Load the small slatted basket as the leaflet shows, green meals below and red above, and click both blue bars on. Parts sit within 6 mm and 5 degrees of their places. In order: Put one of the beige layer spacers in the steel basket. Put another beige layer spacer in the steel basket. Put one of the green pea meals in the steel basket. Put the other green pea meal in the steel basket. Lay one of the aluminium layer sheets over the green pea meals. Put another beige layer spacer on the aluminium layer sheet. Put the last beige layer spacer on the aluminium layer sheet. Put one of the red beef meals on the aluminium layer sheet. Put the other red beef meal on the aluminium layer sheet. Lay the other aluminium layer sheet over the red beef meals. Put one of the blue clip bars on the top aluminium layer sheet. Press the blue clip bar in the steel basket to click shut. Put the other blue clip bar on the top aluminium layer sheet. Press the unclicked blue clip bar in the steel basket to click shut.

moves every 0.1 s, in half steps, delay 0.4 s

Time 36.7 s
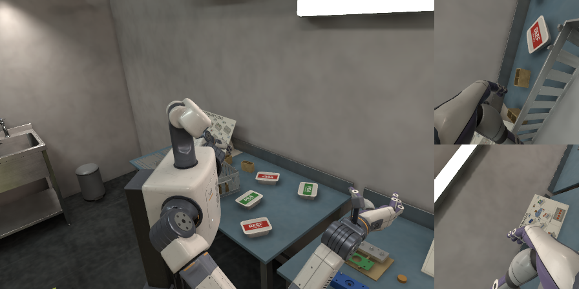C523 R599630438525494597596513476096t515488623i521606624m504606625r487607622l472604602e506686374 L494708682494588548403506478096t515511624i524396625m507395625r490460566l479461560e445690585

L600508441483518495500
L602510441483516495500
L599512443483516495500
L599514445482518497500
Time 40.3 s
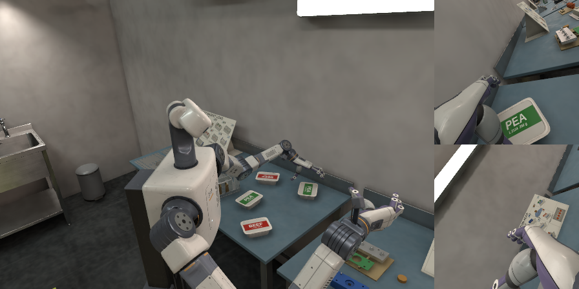C523 R599630438525494597596513476096t515488623i521606624m504606625r487607622l472604602e506686374 L605726617511597479408518536096t513536607i521370607m504370608r487371606l470379587e513684591

L501562498i500505503m500506503r500504503l500503503
L501554498t500496502i500504502m500504502r500504503l500504504
L500538500t500497502i500503502m500503502
Lt500501500i500502502
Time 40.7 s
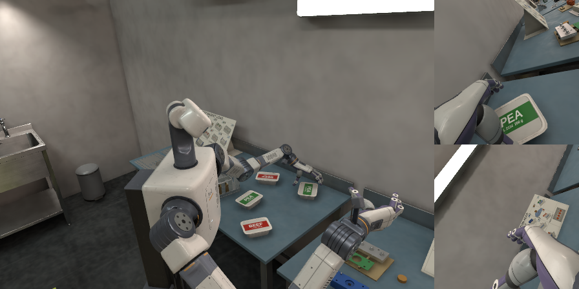C523 R599630438525494597596513476096t515488623i521606624m504606625r487607622l472604602e506686374 L605734616511597479408518536096t515526616i521383618m504383619r487383615l472385594e514685590

Lt500498500i500506503m500503501
L500500500t500501499i500501500m500501500
Lt500487505i500510504m500512503r500512503l500509506
Lt500490505i500510503
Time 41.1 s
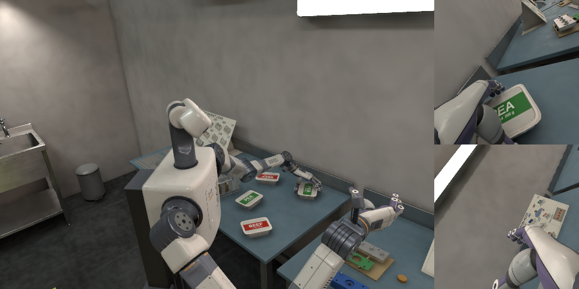C523 R599630438525494597596513476096t515488623i521606624m504606625r487607622l472604602e506686374 L605744616511597479408518535096t515520619i521388621m504387622r487387618l472390598e518685587

Lt500490505i500509504r500511503l501512507
Lt500494502i500496499m500511501r500512501l501508504
Lt500504498m500513500r500513500l500506503
Lm500512500r500499500l500498499
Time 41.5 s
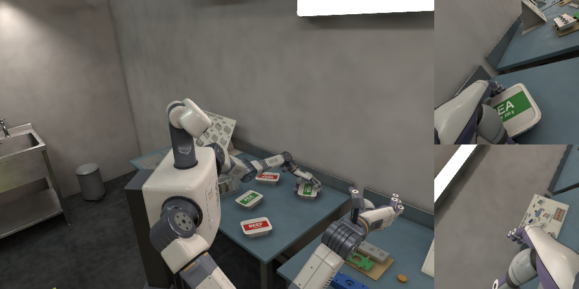C523 R599630438525494597596513476096t515488623i521606624m504606625r487607622l472604602e506686374 L605744616511597479408518536096t515512622i521396624m504397624r487396621l472396602e518686587

Lt499494502i500503501m500498500r500499500l500499499
Lt499481505i500508502r500496500l500501500
Lt500471506i500512503m500496500r500502500l500499500
Lt500478504m500503500r500504501l500494497
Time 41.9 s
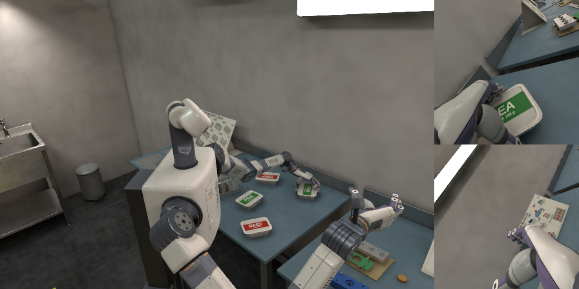C523 R599630438525494597596513476096t515488623i521606624m504606625r487607622l472604602e506686374 L605744616511597479408518536096t516516621i521392623m504409625r487406621l472402606e518686587

Lt499483503i500510503m500507500r501506501l500495497
Lt498486502i500511503l500497498
hold
Lm501506500l500499499
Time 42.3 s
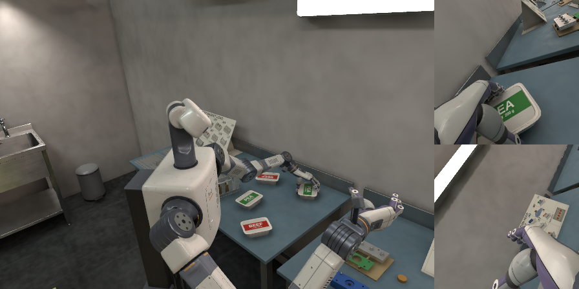C523 R599630438525494597596513476096t515488623i521606624m504606625r487607622l472604602e506686374 L605744616511597479408518536093t516506625i521395624m504402625r487400621l472398604e518686587

hold
L498496501
L481480507500492500500
L462460514500480500500
L440450519500470500500
L426446521500462500500
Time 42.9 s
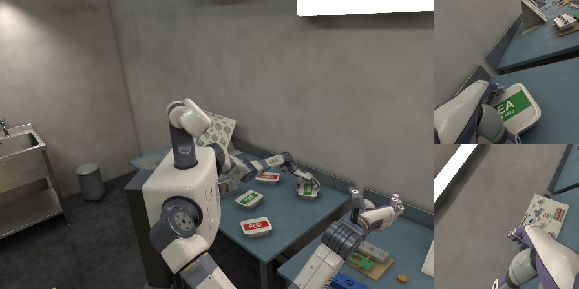C523 R599630438525494597596513476096t515488623i521606624m504606625r487607622l472604602e506686374 L605744616511597479408518535092t516506624i521395624m504404625r487401622l472395601e518686587

L422448522500458500500e388536497
L424450523500458500500
L426452523500458500500
L426454523500458500500
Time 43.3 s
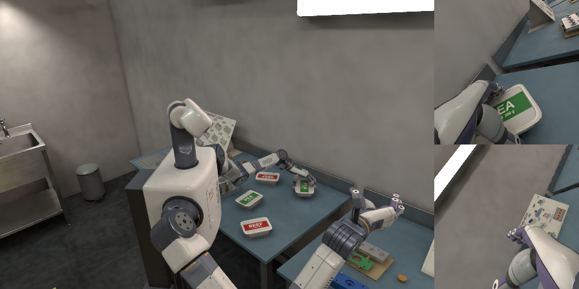C523 R599630438525494597596513476096t515488623i521606624m504606625r487607622l472604602e506686374 L599738618513597480405518525092t516506624i521396624m504404625r487401621l472394601e505691589

L424452523500458500500
L423452525500458500500
L424452523500458500500
L424454523500458500500
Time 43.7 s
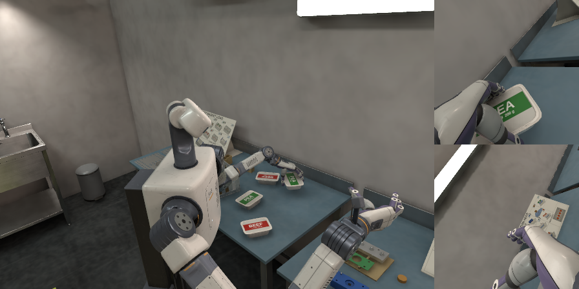C523 R599630438525494597596513476096t515488623i521606624m504606625r487607622l472604602e506686374 L582727624519597486402518493092t515506624i521396624m504404625r487401621l472394601e480698587

L424456523500458500500
L424458523499460502500
L421462524499460502500
L421464524499458502500t498486502l500499500
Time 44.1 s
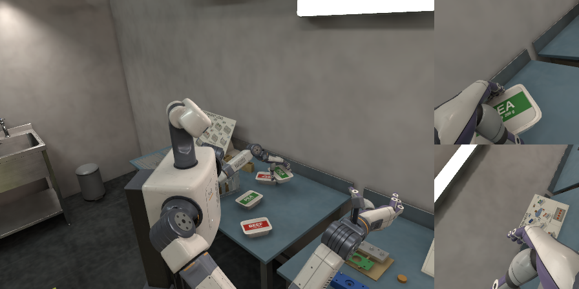C523 R599630438525494597596513476096t515488623i521606624m504606625r487607622l472604602e506686374 L567718629523597492408518464092t515506624i521396624m504404625r487401621l472394601e467701582

L419468525500458500500
L419470525500458500500
L419474525499458502500l500502501
L419478525499458502500
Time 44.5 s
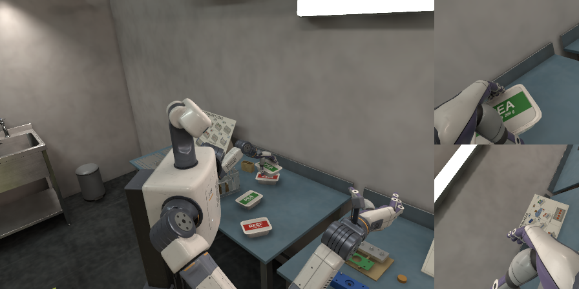C523 R599630438525494597596513476096t515488623i521606624m504606625r487607622l472604602e506686374 L551710634524597499422518440092t515506624i521396624m504404625r488401621l472394601e459703577

L416480527499458502500
L415484526499458502500
L416486527500460500500r500506501l500499499
L416488527500458500500
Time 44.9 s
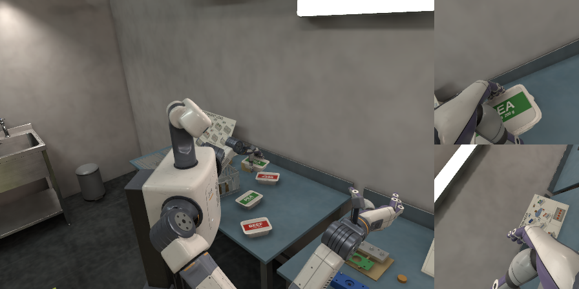C523 R599630438525494597596513476096t515488623i521606624m504606625r487607622l472604602e506686374 L535704639523597506443518420091t515506624i521396624m504404625r488401622l472395601e454704572

L415490526499458502500
L416492527499458502500
L414492528501458502500
L414494528502458501500
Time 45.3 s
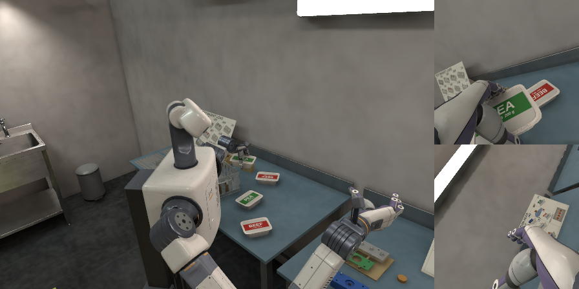C523 R599630438525494597596513476096t515488623i521606624m504606625r487607622l472604602e506686374 L518701645521597512468518407091t515506624i521396624m504404625r487402622l472395601e451706568

L414494528500458500500
L416494527499458502500
L416498529499458502500t500487503i499509503
L420506528499458502500
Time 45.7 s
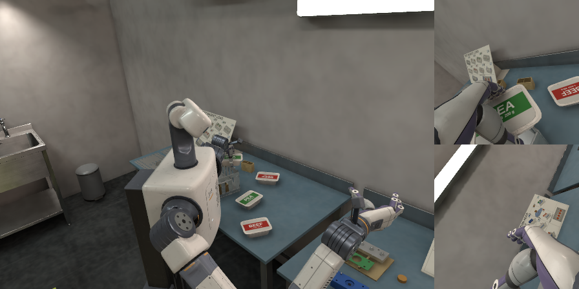C523 R599630438525494597596513476096t515488623i521606624m504606625r487607622l472604602e506686374 L503700650517597517493518402091t515506624i521396625m504404625r487402622l472394601e450706566

L439520521499464502500
L460532513499470502500
L482526505502482501500i499507502r500504501
hold
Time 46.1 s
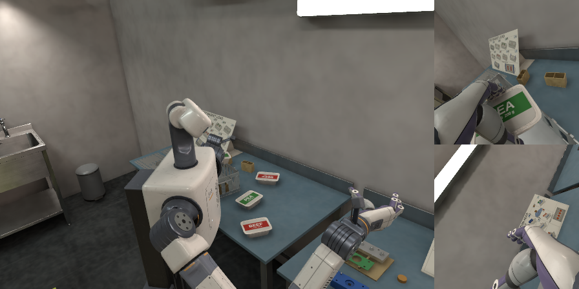C523 R599630438525494597596513476096t515488623i521606624m504606625r487607622l472604602e506686374 L483699656511597521525518405093t515508624i521396625m504404625r487402622l472394601e451706565

hold
L501498498499500502500
hold
hold
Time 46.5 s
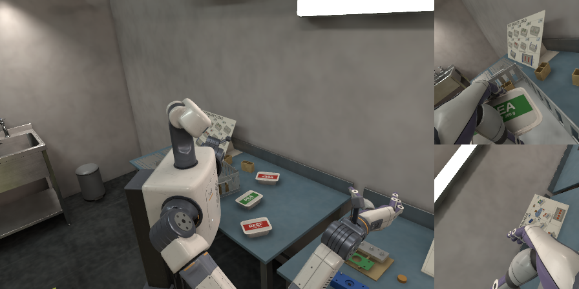C523 R599630438525494597596513476096t515488623i521606624m504606625r487607622l472604602e506686374 L476704659507597523541518411094t515509624i521397625m504404625r487402622l472394601e452708563

L502528501505500491500
L505560504509500484500e506522447
L502590501509500484500e507528431
L501600498508500488500e508524433
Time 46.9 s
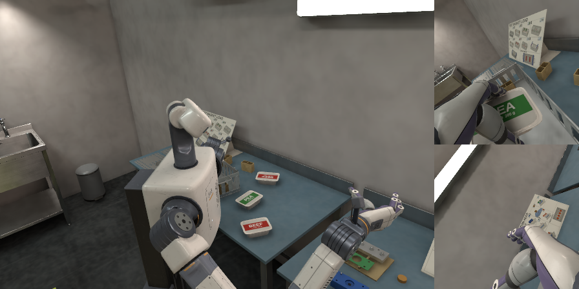C523 R599630438525494597596513476096t515488623i521606624m504606625r487607622l472604602e506686374 L476704659506597523541518411094t515509624i520396625m504403625r487402622l472394601e452708564

L501604498t498484503i500507502e511522443
L501598498503500497500e513516458
L500576500e511510472
L500556500e508506481
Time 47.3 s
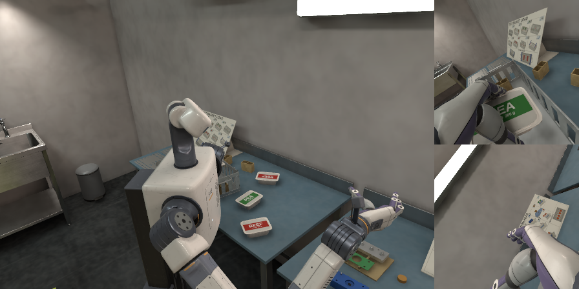C523 R599629438525494597596513476096t515488623i521606624m504606625r487607622l472604602e506686374 L477714660513595527543519412094t515509624i520396625m504403625r487402622l472394601e453711556

L500538500e505504489
L499532498t499489502i500505501m501504500r500503501e505504491
L501518498t500496501i500502501m500501500r500501500e504502495
L500506500t500501500i500499500m500499500r500499500l500499499
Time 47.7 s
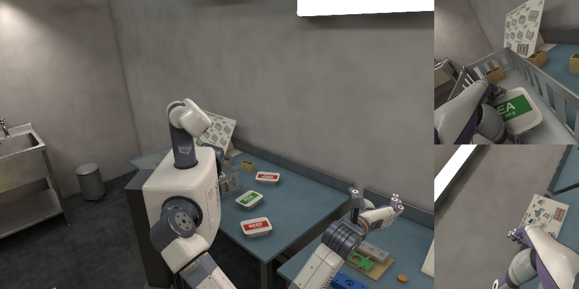C523 R599630438525494597596513476096t515488623i521606624m504606625r487607622l472604602e506686374 L477735660516594529543519412094t515509624i521396625m504403625r487402622l472394601e456715546

Lt500503499i500496498m500497500r500497500l500497498
Li500496498m500497500r500496500l500498499
Ll500502501
Lt500503499i500497499m500491499r500493499l500502501
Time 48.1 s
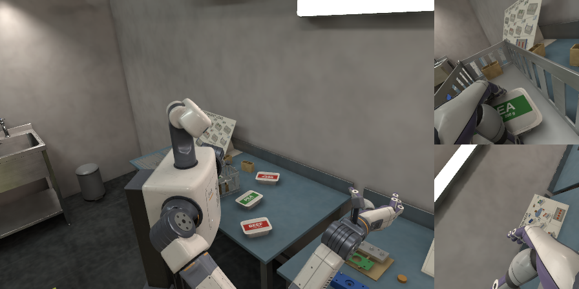C523 R599630438525494597596513476096t515488623i521606624m504606625r487607622l472604602e506686374 L477740659516594529543520412095t515510624i521397625m503403625r487401622l472394601e456715545

L500498500i500499500m501490498l500502502
L500496500m501492498r501495499l500501501
L500494500m500498500l500500501
L500492500t501502499i500498499m500499499r501497498l500498498
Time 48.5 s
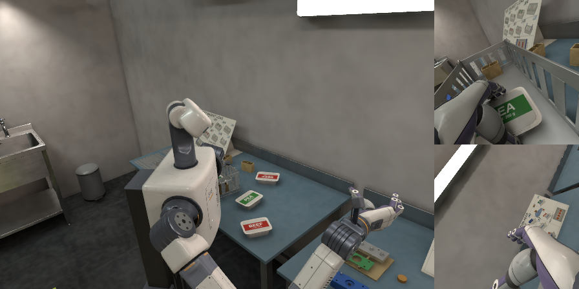C523 R599630438525494597596513476096t515488623i521606624m504606625r487607622l472604602e506686374 L477740660516594529543520412096t515512623i521393623m503399625r487397622l472394600e456715545

L500492500
L500494500
L500496500t500501499
Ll500499500
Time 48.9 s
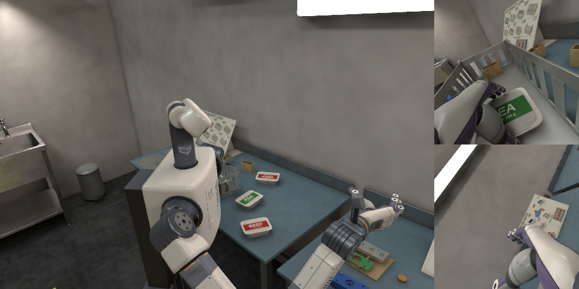C523 R599630438525494597596513476096t515488623i521606624m504606625r487607622l472604602e506686374 L477739660516594529543520412096t515515622i521392623m504390624r488391621l472394601e456715545

hold
hold
L500470500
L500438500
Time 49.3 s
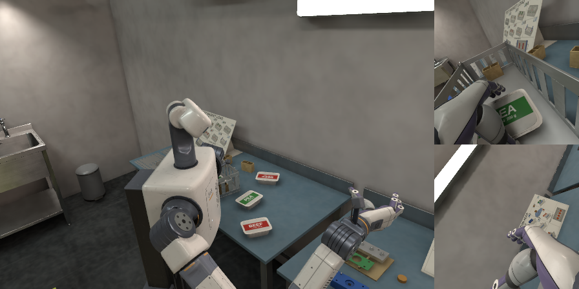C523 R599630438525494597596513476096t515488623i521606624m504606625r487607622l472604602e506686374 L477738660516594529543520412096t515516621i521390622m504389623r488389619l472392599e456715546

L501414498
L504410495t500502499i500499499m500498499r500498499l500499499
L513404485500498500500
L526404470e502492528
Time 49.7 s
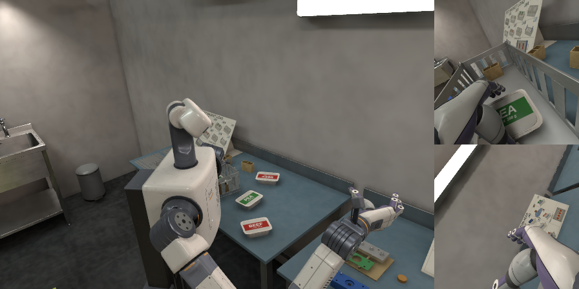C523 R599630438525494597596513476096t515488623i521606624m504606625r487607622l472604602e506686374 L477734660516594529543520412096t515516621i521390622m504389623r488389619l472391599e455715547

L545420449501494498500e515502513
L561442431501492498500e532510497
L573468420501488496500e547518477
L576488415499488496500e550520465
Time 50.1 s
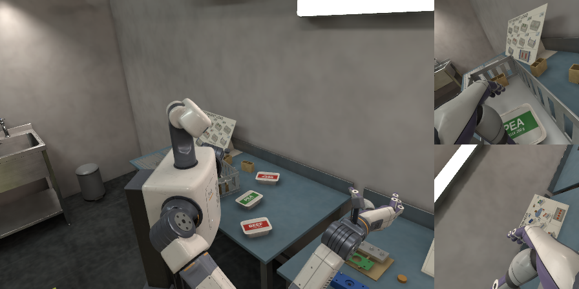C523 R599629438525494597596513476096t515488623i521606624m504606625r487607622l472604602e506686374 L479716658516594530544520413096t515518620i521389621m504388622r488387618l472390598e455713552

L577506413499488496500e550520453
L578514411501490496500e551520444
L578520411501490498500e548516437
L577522413501488498500e547512437
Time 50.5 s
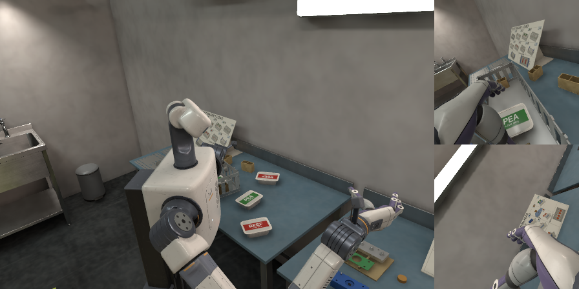C523 R599629438525494597596513476096t515488623i521606624m504606625r487607622l472604602e506686374 L489706646516594531549520415096t515518620i521389621m504387622r488387618l472390598e460715551

L576528415499488496500e529506446
L575536418499490496500e497502470
L567552424501490496500e471498493
L556568434501490496500e460496509
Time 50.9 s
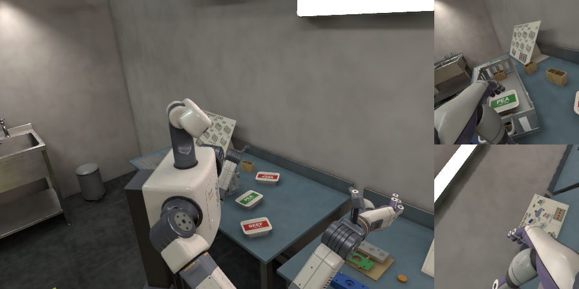C523 R599629438525494597596513476096t515488623i521606624m504606625r487607622l472604602e506686374 L505708627515593534557520420096t515518620i521389621m504387622r488387618l472390598e472719537

L536576457501490498500e456492520
L519572479499492498500e458490527
L506548494e471492520
L501520498
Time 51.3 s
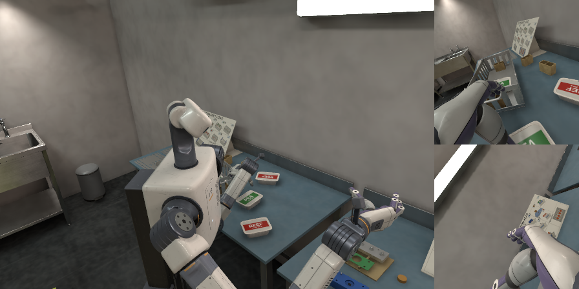C523 R599630437525494597596513476096t515488623i521606624m504606625r487607622l472604602e506686374 L520716611515592536564519425096t515518620i521389621m504387622r488387618l472390598e469719533

hold
L501500498500500500500
hold
hold
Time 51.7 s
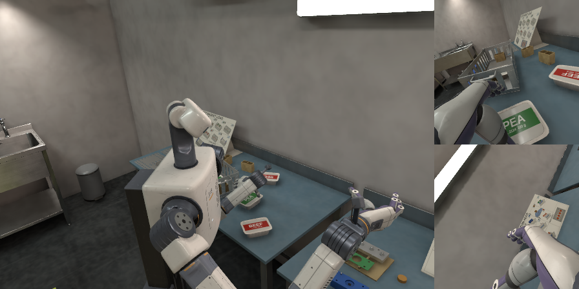C523 R599630438525494597596513476096t515488623i521606624m504606625r487607622l472604602e506686374 L523728607515592537567518428096t515518620i521389621m504387622r488387618l472390598e463718537

R500496500 L499496502
R500482500e500482500 L499484502e499482502
R500464500e500464500 L500466500e499464502
R500450500e502452501 L500450500e502452501
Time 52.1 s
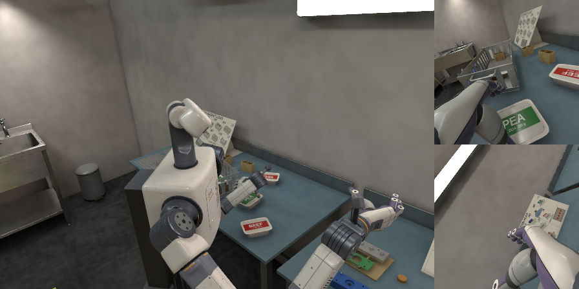C523 R599630438525494597596513476096t515488623i521606624m504606625r487607622l472604602e506686374 L523728606515592537567518428096t515518620i521389621m504387622r488387618l472390598e463718537

R498446499e504450499 L500444500e504454501
R500446500e504450499 L500446500e503456503
R500452500e502452499 L500452500e501456502
R500466500e496460501 L500466500e497456497
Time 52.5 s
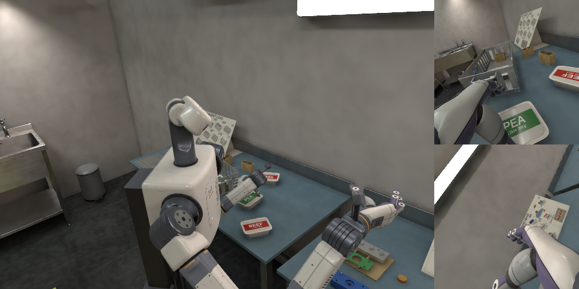C523 R599625438525494597596513476096t515488623i521606624m504606625r487607622l472604602e506680374 L523723607515592537567518428096t515518620i521389621m504387622r488387618l472390598e463712537

R500482500e493476502 L500482500e495466496
hold
hold
hold
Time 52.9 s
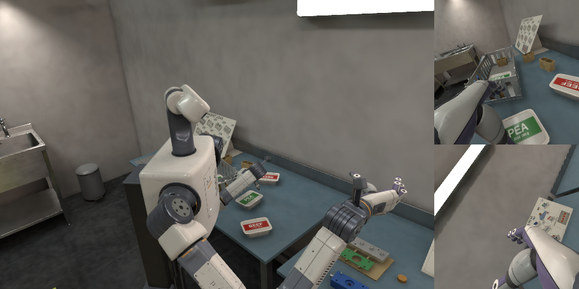C523 R599615438525494597596513476096t515488623i521606624m504606625r487607622l472604602e507673374 L523714607515592537567518428096t515518620i521389621m504387622r488387618l472390598e463706538

hold
hold
L500530500
L500562500e479496500
